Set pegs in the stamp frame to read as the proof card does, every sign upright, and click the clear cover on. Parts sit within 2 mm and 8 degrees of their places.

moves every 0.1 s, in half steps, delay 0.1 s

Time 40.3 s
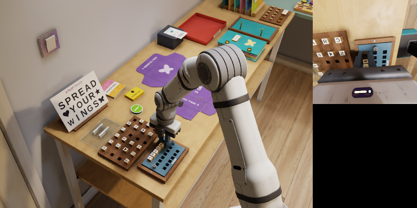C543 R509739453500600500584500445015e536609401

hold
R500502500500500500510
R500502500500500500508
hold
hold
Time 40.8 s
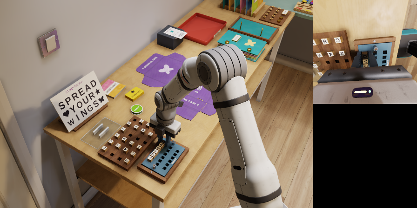C543 R509740453500600500584500445022e536609401

R500486500
R500466500
R491458497500500500504
R473466492
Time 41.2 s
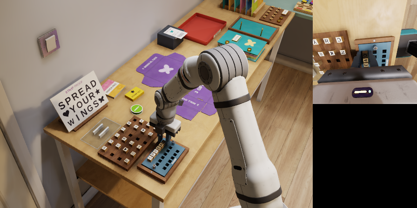C543 R509737454500600500584500445023e537608400

R439480486
R401492476
R376502469
R367512466
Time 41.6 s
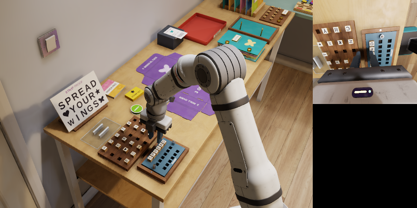C543 R497732451500600500584500445027e532607396

R386522472
R420530480
R458526488
R485512496500498503500
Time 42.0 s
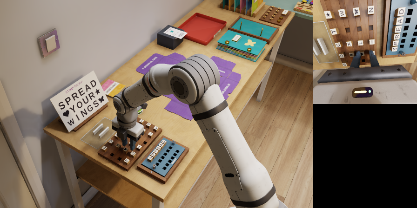C543 R474736445501600500584499445027e519613395

hold
hold
R500500500
R500508500
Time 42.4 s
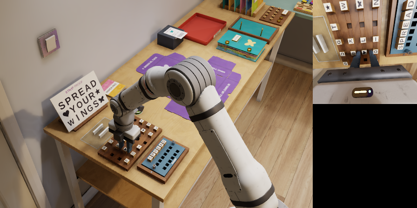C543 R472737444500600500584500446027e518614395

R500520503
R501524504
R500516503
R500506500500500500473
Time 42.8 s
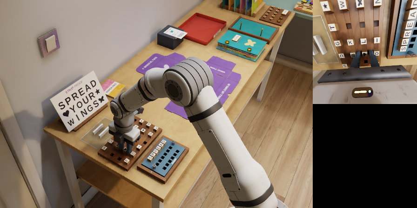C543 R472741445500600500584500446027e517616397

hold
hold
hold
hold
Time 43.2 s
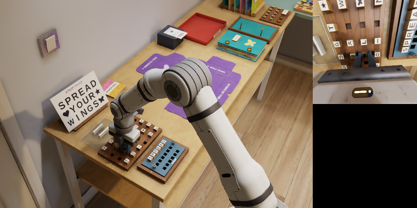C543 R472742445500600500584500446015e516617397

hold
R500486500
R500464500
R509446496
R524442488
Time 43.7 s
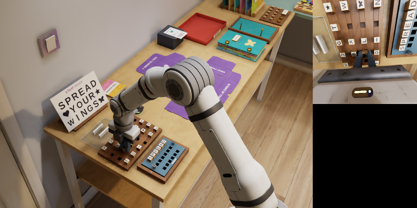C543 R472737445500600500584500446015e517615396

R551452475
R582466457
R604482447500502500500
R611494442
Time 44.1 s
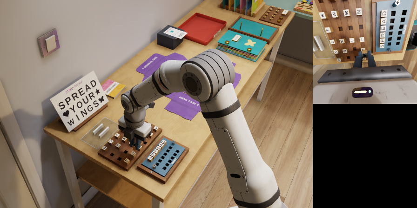C543 R485728438499600500584501446015e526606389

R595504451
R566514466
R536516482
R513510494
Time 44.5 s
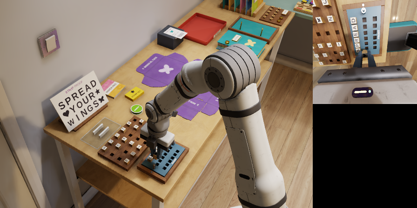C543 R502730429499600500584501445015e536598383

hold
hold
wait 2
R498500501
hold
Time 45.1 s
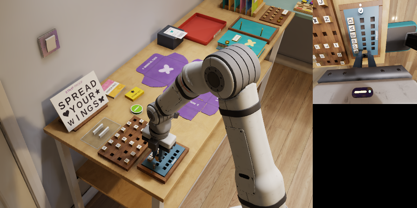C543 R503730429500600500584500445015e537598383

hold
hold
R499514498
R499530498
R499534498
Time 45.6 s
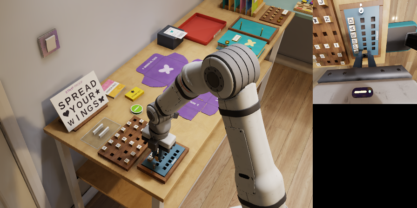C543 R502731429499600500584500445015e536599384

R500530497
R500524497
R500522500
hold
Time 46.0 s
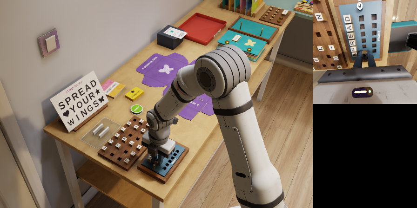C543 R502738429500600500584500445015e533602388

hold
hold
R500500500500498500510
R500500500500498500508
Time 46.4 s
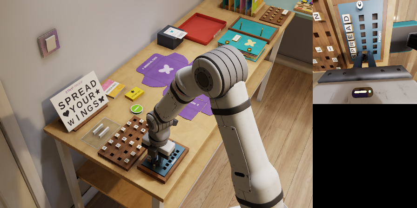C543 R502739429499600500584500446015e532602389

hold
hold
R500488500
R500468500
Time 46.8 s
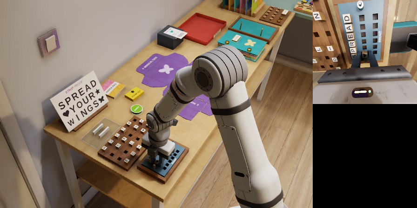C543 R502739429500600500584500446023e532602389

R497458507500494500504
R493466522500482500500
R485482549500460500500
R477494582500434500500
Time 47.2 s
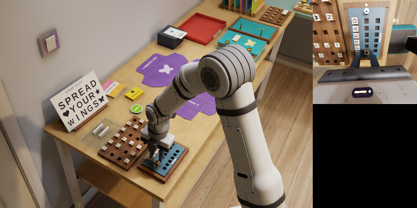C543 R501732432500600500589500454027e535600386

R468498605502416499500
R465500614502408499500
R465500614502404499500
R466502616500404500500
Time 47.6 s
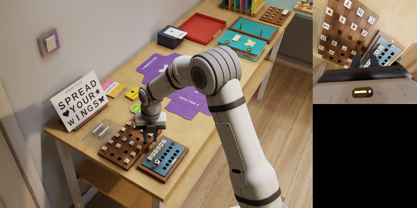C543 R496732451500600500600500504027e532607396

R465506614501404502500
R466512612501406502500
R470518594503422500500
R481526567503446500500
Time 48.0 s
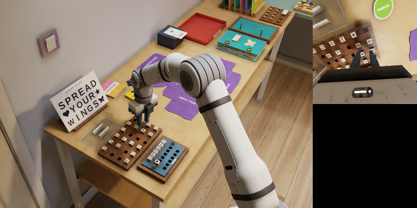C543 R488733477500600499569501572027e527621409

R491524536503470500500
R496512512500488500500
R498502501
hold
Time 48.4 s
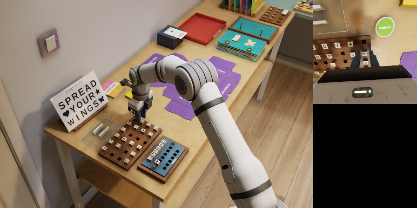C543 R486737484500600499554500584027e525629416

hold
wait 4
R500512497
R502524496
R502524499
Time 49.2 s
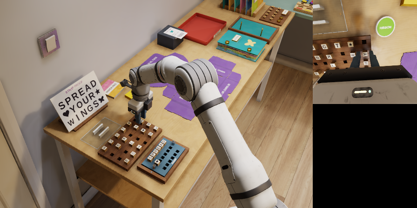C543 R486739483500600500554500584027e525630416

R500512500501500502473
hold
R502500499
hold
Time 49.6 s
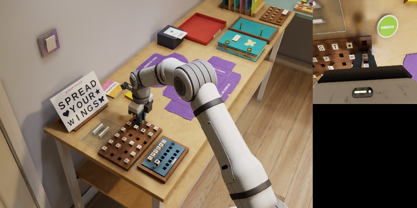C543 R486741483499600500554500584016e524631416

R500496500
R500476500
R500452497
R505442487500512500500
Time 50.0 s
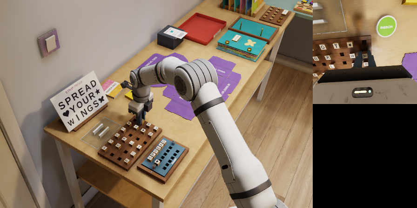C543 R486738483499600500554500584015e525630416

R513446469499528498500
R524460440499554498500
R533474414500576500500
R540488399500590500500
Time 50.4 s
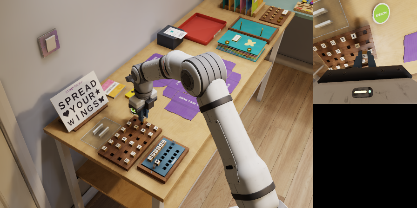C543 R489728474500600500576500566015e528620409

R542496395497594500500
R543500394497596500500
R542498393497596500500
R542500395500594500500
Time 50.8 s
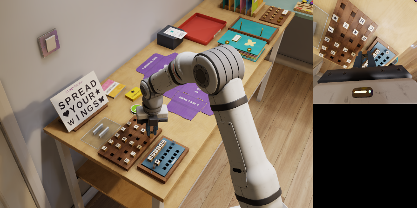C543 R498728453500600500600500504015e533607397

R539502405500588500500
R529510429497568500500
R517516454497544500500
R508514480498520501500
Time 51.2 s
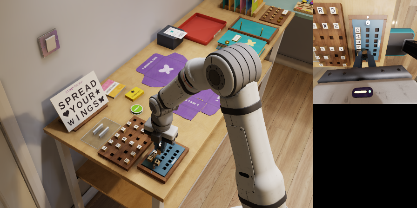C543 R505728436500600501589500454015e538599386

R503506493500506500500
hold
hold
hold
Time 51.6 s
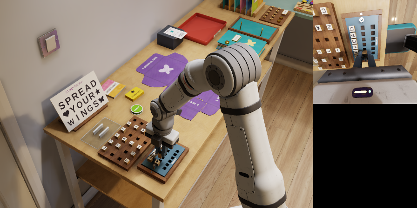C543 R506730433500600500584500446015e538599386

hold
R500514500
R501528502
R501534502
R500530500
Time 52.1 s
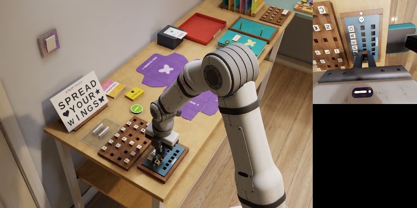C543 R506732433500600500584500446015e536600387

R499526498
R500522500
R501512502
hold
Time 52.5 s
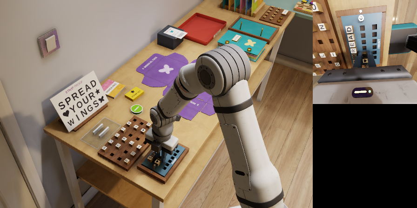C543 R505739433500600500584500446015e534603391

hold
R502502499500500500510
R502502499500500500508
hold
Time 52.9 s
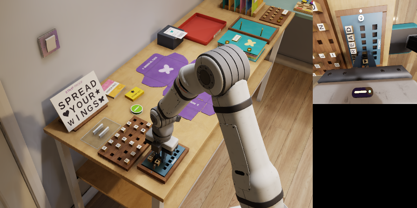C543 R505739433500600500584500446015e534603391

hold
hold
hold
R500488500
R498468501
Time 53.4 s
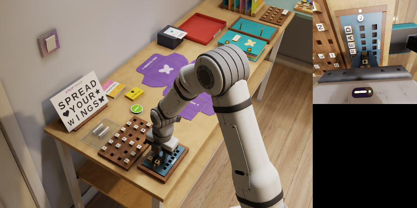C543 R506739433500600500584500446023e534603391

R497458502500494500504
R490464502500482500500
R477480506500460500500
R461492510500434500500
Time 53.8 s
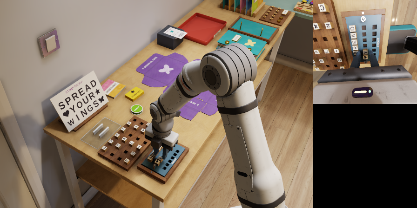C543 R505733434500600500587500451027e536600387

R450498513500416500500
R444500514500406500500
R444500514500404500500
R444500514501404502500
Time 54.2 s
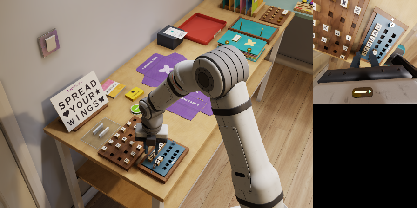C543 R497732436500600500600500495027e532602388

R446504513501406502500
R448510512501406502500
R456520511500422500500
R471528508500446500500
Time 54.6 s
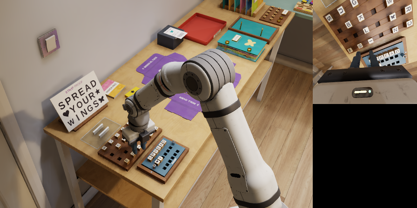C543 R485732439500600500580500560027e526607391

R483524504500470500500
R494512502
hold
R502500499501500502500
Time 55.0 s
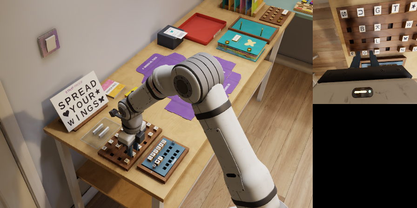C543 R479737440500600500554500584027e522611393

hold
hold
R498514501
R497526502
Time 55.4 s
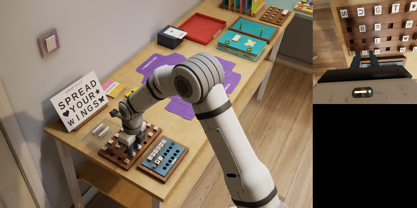C543 R480737440500600500554500584027e522610393

R497524500
R500512500500500500473
hold
hold
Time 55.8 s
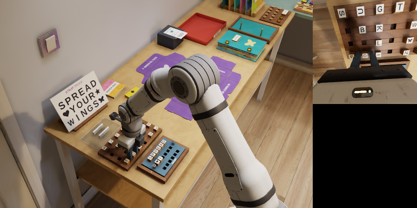C543 R479741440500600500554500584027e520613395

hold
hold
hold
R500496500
R500476500
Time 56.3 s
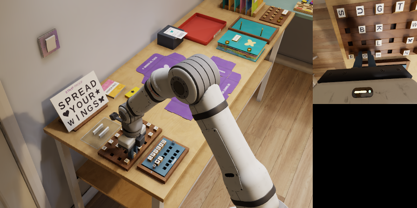C543 R479741440500600500554500584015e520613395

R500454500500502500500
R506442498500512500500
R518444497500526500500
R537460496499552498500
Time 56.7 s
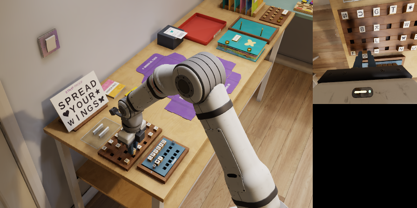C543 R479734440500600500557500582015e523609392

R551476496499578498500
R559490493500592500500
R561496494500594500500
R561498494500596500500
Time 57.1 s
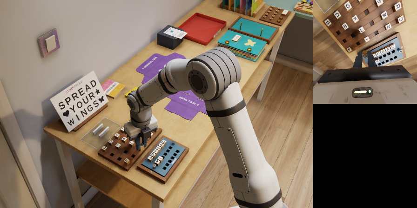C543 R489728439500600500589500545015e530603388

R561500494499596498500
R560500495500594500500
R557502494500588500500
R543510495500566500500
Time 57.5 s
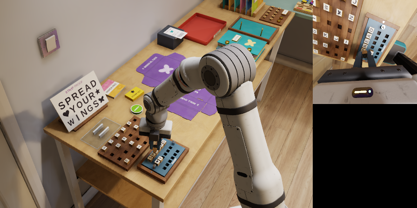C543 R502728438500600500598500478015e537600387

R525518497500542500500
R512514499499520498500
hold
R500500500500500500500
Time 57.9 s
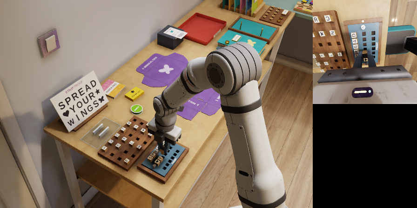C543 R508730437500600500584500446015e539599388

hold
R500502500
R500514500
R499528498
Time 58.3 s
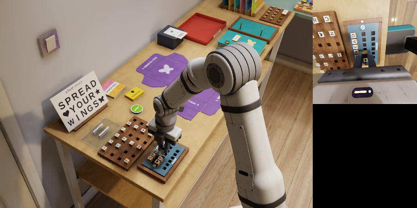C543 R508731437500600500584500446015e539600388

R499534498
R500530500
R502526499
R500520500
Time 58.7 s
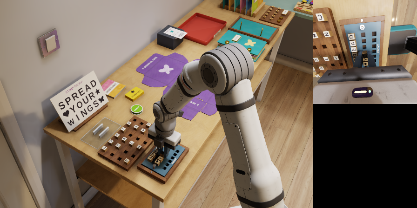C543 R508737437500600500584500446015e536602392

R500512500
hold
hold
R500502500500500500510
R500502500500500500508
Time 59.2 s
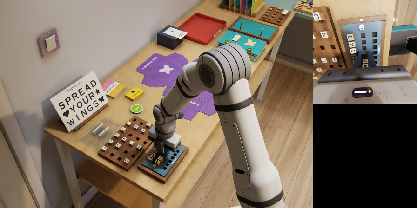C543 R508739437500600500584500446015e535604393

hold
hold
R500486500
R500466500
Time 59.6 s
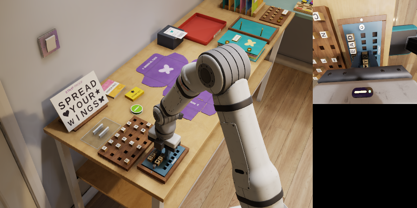C543 R508740437500600500584500446023e535604393

R492458503500494500504
R480466507500482500500
R455482516500460500500
R423492527500434500500
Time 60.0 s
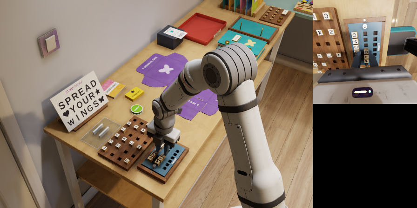C543 R507733438500600500586500449023e537601389

R401500533500416500500
R393502535500406500500
R391500537500404500500
R391500537500404500500
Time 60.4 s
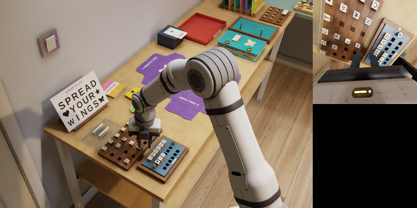C543 R488732444500600500600500504027e528607393

R391504537501406502500
R396512536501406502500
R413520529501422502500
R439528521500446500500
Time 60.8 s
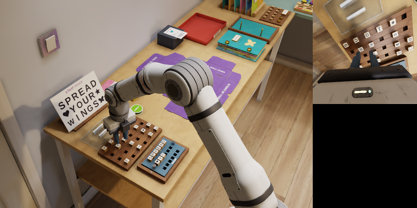C543 R465733452500600500574500567027e515618398

R466524511500470500500
R488512504501488502500
hold
hold
